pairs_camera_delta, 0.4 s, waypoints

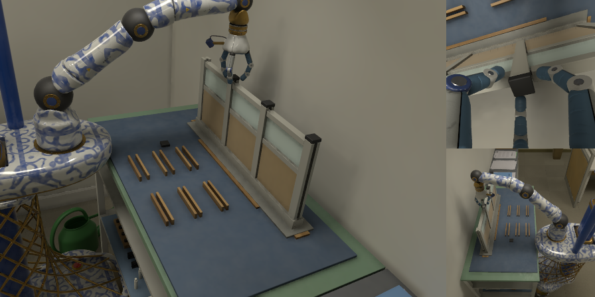R 34 -247 1382, -8 85 52, 30 -47 83, 51, tips 0 -33 147, 28 17 147, -29 17 147. Base. Camera 818, 9 -85 -51

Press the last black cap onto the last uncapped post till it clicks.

position x=-10 y=-23 z=-12 rotation rx=-0.4 ry=+4.2 rz=+2.5 grip=+1 thumb thumb_x=+0 thumb_y=+0 thumb_z=+0 index index_x=+0 index_y=+0 index_z=+0 middle middle_x=+0 middle_y=+0 middle_z=+0 | base forward=+0 left=+0 turn_left=+0.0
